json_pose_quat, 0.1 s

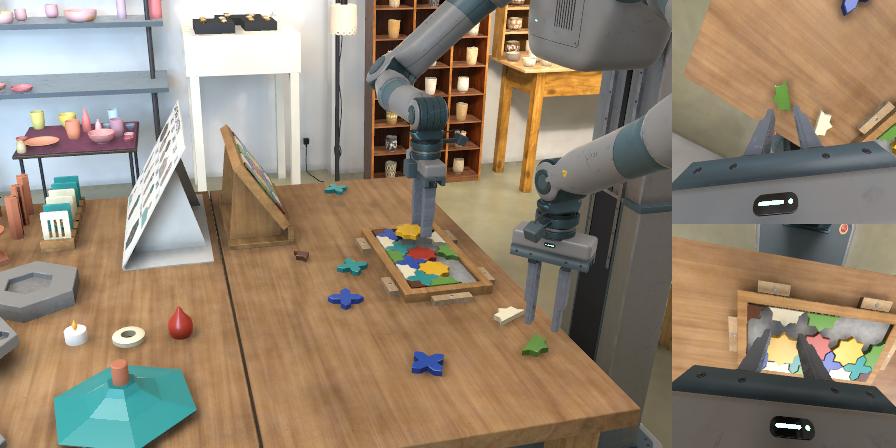R 359 -63 54, 0 0 -100, 1 100 0, 49. L 288 357 49, 0 0 -100, 69 -72 0, 35. Base. Camera 893 1299 683, -22 -89 -40, -97 24 1
{"right": {"position": [0.359, -0.063, 0.054], "rotation": [0.000, -0.003, -1.000, 0.000], "gripper": 0.049}, "left": {"position": [0.288, 0.357, 0.049], "rotation": [0.001, -0.928, -0.372, 0.000], "gripper": 0.035}, "base": [0.000, 0.000, 0.000]}

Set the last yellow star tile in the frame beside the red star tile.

{"right": {"rotation": [0.000, -0.004, -1.000, 0.000], "gripper": 0.039}, "left": {"position": [0.288, 0.358, 0.046], "rotation": [0.002, -0.928, -0.372, -0.001]}}
